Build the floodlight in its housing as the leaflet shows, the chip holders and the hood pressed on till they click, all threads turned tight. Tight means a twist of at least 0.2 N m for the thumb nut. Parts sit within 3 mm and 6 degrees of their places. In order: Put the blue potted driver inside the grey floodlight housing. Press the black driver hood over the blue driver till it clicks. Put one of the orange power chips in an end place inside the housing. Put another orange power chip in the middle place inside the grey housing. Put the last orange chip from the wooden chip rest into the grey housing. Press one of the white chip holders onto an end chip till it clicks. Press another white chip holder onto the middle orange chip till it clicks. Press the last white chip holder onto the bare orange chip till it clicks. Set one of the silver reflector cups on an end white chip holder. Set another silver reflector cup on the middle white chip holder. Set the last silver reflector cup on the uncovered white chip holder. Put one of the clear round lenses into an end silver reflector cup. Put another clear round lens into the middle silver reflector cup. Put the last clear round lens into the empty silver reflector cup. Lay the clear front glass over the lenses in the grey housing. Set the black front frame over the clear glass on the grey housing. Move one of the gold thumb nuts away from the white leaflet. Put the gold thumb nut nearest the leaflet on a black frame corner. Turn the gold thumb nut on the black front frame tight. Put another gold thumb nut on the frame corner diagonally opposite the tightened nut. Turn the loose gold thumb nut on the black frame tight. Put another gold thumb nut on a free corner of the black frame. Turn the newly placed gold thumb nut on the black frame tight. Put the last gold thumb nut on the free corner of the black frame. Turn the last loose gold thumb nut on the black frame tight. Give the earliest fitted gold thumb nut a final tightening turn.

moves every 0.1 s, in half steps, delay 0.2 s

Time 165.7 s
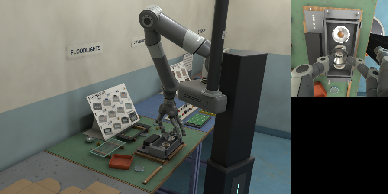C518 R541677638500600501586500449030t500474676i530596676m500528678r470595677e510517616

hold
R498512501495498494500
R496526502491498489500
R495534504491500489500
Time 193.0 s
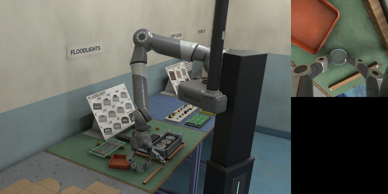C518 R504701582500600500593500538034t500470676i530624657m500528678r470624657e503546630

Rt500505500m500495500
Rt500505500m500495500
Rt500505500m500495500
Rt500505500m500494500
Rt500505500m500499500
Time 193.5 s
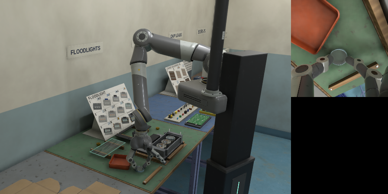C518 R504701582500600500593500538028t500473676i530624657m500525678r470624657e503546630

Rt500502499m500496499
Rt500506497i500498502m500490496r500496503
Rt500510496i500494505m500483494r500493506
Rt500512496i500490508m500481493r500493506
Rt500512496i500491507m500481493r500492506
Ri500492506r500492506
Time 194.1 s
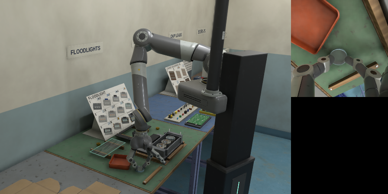C518 R504701582500600500593500538025t500475676i530623659m500523678r470621660e503546630

Ri500492505r500492506
Ri500492505r500492505
Ri500492505r500492505
R500500500i500492505r500492505
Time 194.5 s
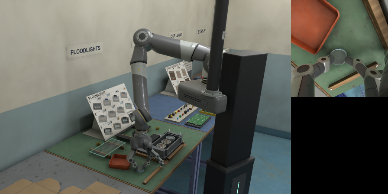C518 R504701582500600500593500538025t500475676i530612667m500523678r470612667e503546630

R500488500i500492505r500492505
R500474500
R496460502500508500500
R494446505500516500500
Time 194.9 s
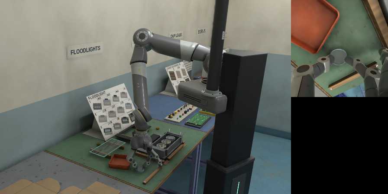C518 R504700582500600500593500538025t500475676i530602673m500523678r470603673e503545630

R490428511500526500500
R488414523500532500500e539414513
R492410545500534500500e555410530
R502418569499532498500
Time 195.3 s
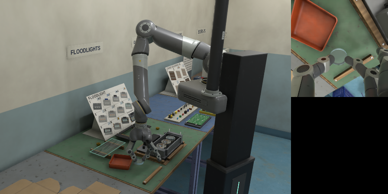C518 R502688583500600500596500526025t500475676i530599675m500523678r470599675e507532630

R519446592499526498500
R534474605500518500500
R549500605e553484564
R559516598e546504569
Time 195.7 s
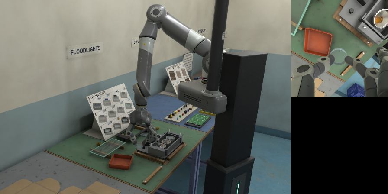C518 R503671597500600500600500503025t500475676i530599675m500523678r470599675e520514639

R569524592e545514572
R578526586e554520577
R588526575e563526581
R592522564e573528579
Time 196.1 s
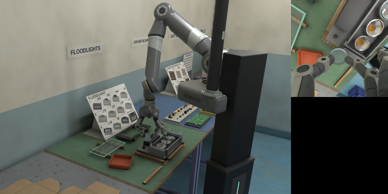C518 R515674619499600500600501500025t500475676i530599675m500523678r470599675e531513654

R583514548502502499500e571522565
R572510534e559516548
R551504521e543510531
R532502512e529506520
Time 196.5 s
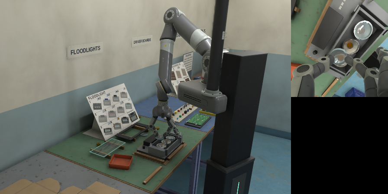C518 R534678633499600500600501499025t500475676i530599675m500523678r470599675e546519671

R516502506
R505500502
hold
hold
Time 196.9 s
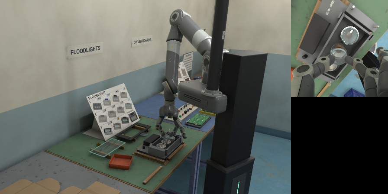C518 R542679637500600500600500499025t500475676i530599675m500523678r470599675e554520676

R501512502499500498500
R501524502
R498530501
R500530500
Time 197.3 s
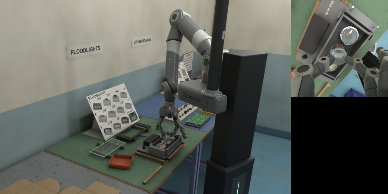C518 R542680637500600500600500499025t500475676i530599675m500523678r470599675e553521676

R500524500
R500514500
R500506500
hold
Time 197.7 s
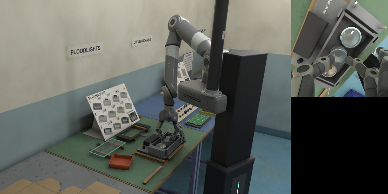C518 R542686637501600500600499499025t500475676i530599675m500523678r470599675e552529680

hold
hold
Rt500508497i500506496m500486495r500506496
Rt500501499i500517489m500496498r500517489
Rt500496500i500519487m500502500r500519488
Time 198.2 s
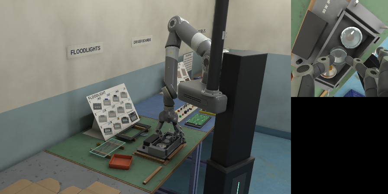C518 R542687637501600500600499499025t500475676i530599675m500523678r470599675e552530680

Rt500496500i500516489m500504500r500516489
Rt500496500i500513490r500512490
Rm500503500
Rt500499500m500501500
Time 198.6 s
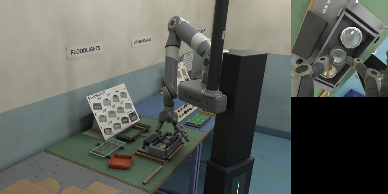C518 R542687637501600500600499499029t500473676i530618662m500525678r470618663e552530680

R500498500i500501499
R500488500
R499476503500498500500t500499500m500501500
R494468511500490500500
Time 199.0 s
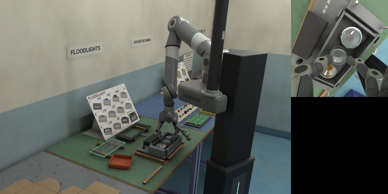C518 R542687637501600500600499499032t500471676i530625657m500527678r470624657e552529680

R486466524500482500500
R471470548499472498500
R458476567499464498500
R452484574498460501500
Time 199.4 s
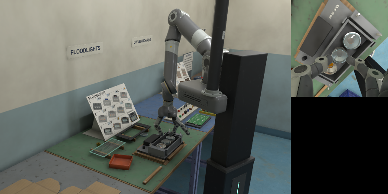C518 R540680641501600500600499509034t500470676i530625657m500528678r470624657e551520675

R452494574498460501500
R452500579500456500500
R444506586502450499500
R442516590502448499500
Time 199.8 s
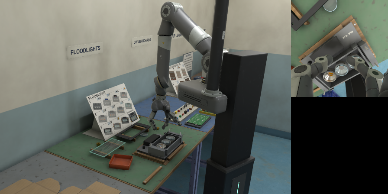C518 R530677657500600499592500538034t500470676i530625657m500528678r470624657e539510659

R444526591500448500500
R452532585500452500500
R460534568501458502500
R471530548501466502500
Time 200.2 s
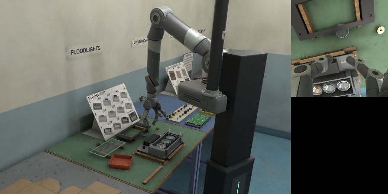C518 R517681677501600499570500571034t500470676i530625657m500528678r470624657e525516649

R481524531503476501500
R488516518503486501500
R496506506500494500500
hold
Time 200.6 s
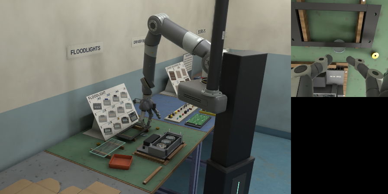C518 R511687687501600500551500586034t500470676i530625657m500528678r470624657e522525653

hold
hold
R499516498
R499532498501502502500
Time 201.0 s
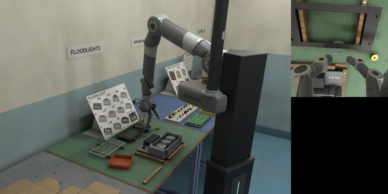C518 R511688687501600499550500587034t500470676i530625657m500528678r470624657e522526654

R499540498
R502542499
R500536500
R500528500
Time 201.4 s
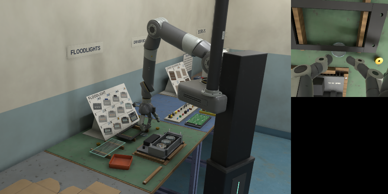C518 R511695687500600500551500586034t500470676i530625657m500528678r470624657e522531656

R500522500
R500516500
hold
hold
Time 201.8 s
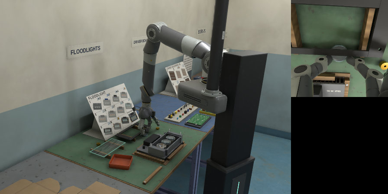C518 R511701687500600500551500586034t500470676i530625657m500528678r470624657e521537659

hold
Rt500504500m500496500
Rt500505500m500495500
Rt500505500m500495500
Rt500505500m500495500
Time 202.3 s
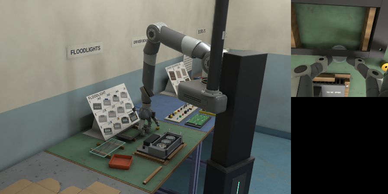C518 R511701687500600500551500586034t500470676i530625657m500527678r470624657e521538659

Rt500505500m500500499
Rt500505500
Rt500503499m500494498
Rt500506497i500496503m500487496r500496504
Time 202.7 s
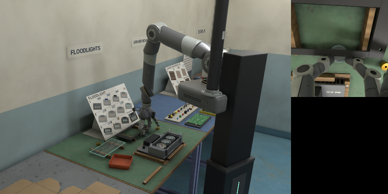C518 R511701687500600500551500586025t500476676i530625657m500524678r470624657e521538659

Rt500510496i500493506m500480494r500493506
Ri500493506m500479493r500493506
Ri500492506m500480493r500492506
Ri500492506r500492506
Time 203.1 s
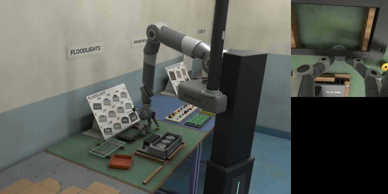C518 R511701687500600500551500586025t500476676i530620661m500524678r470620661e521538659

Rt500512496i500492506r500492506
Ri500492505r500492505
Ri500492505r500492505
Ri500492505r500492505
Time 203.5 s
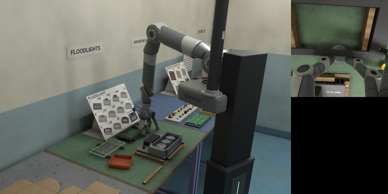C518 R511701687500600500551500586025t500476676i530613666m500524678r470611667e521538659

Ri500492505r500492505
Ri500492505r500492504
Ri500492505
hold
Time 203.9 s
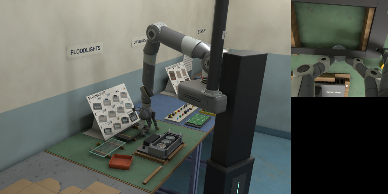C518 R511701687500600500551500586025t500476676i530607670m500524678r470602673e521538659

Ri500494503r500496502
hold
hold
Ri500496502r500499500
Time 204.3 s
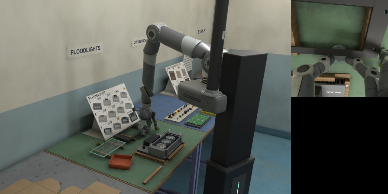C518 R511701687500600500551500586025t500476676i530602673m500524678r470596676e521538659

hold
Ri500496502
hold
hold
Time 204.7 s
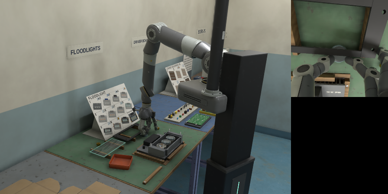C518 R511701687500600500551500586025t500476676i530599675m500524678r470594676e521538659

hold
hold
hold
R500496500
R502490499
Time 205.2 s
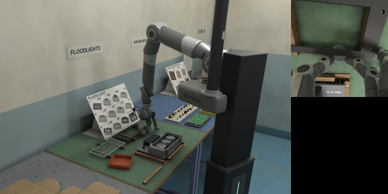C518 R511701687500600500551500586025t500476676i530597676m500524678r470595676e521538659

R506492499
R512498501
R518500501
R522498501
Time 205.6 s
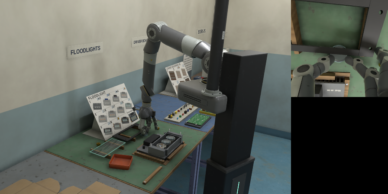C518 R511700686500600500551500586025t500476676i530596676m500524678r470595676e521536659

R524498500
R525500502
R519500503
R512498501
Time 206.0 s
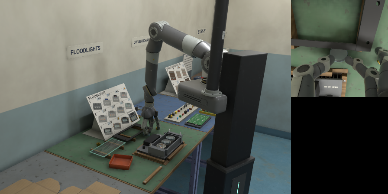C518 R516700687500600500551500586025t500476676i530596676m500524678r470595676e525535662

R506492499
R502484499
R500472500
R501462497
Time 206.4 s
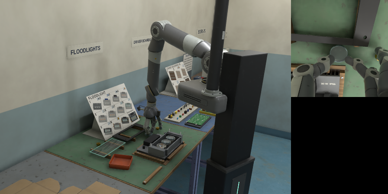C518 R519699687500600500551500586025t500476676i530596676m500524678r470595676e527534664

R501454487500506500500
R502452471500516500500
R504450446500524500500
R510450423500530500500
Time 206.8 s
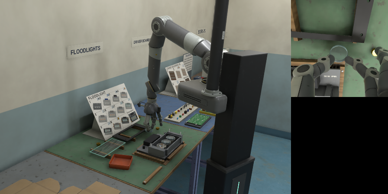C518 R519691686500600500552500585025t500476676i530596676m500524678r470595676e528527661

R515456410500538500500
R518464404499542498500
R519472401499544498500
R520478399500544500500
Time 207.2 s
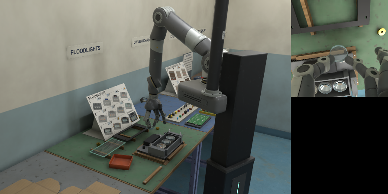C518 R521681670499600501571500571025t500476676i530596676m500524678r470595676e529514653

R525484399498544501500
R527492398498544501500
R527500398498544501500
R527508403498542501500
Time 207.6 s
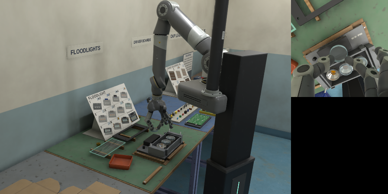C518 R526675648500600501590500543025t500476676i530596676m500524678r470595676e535508653

R522514418498538501500
R519518435498532501500
R513516455500524500500
R509512472500516500500
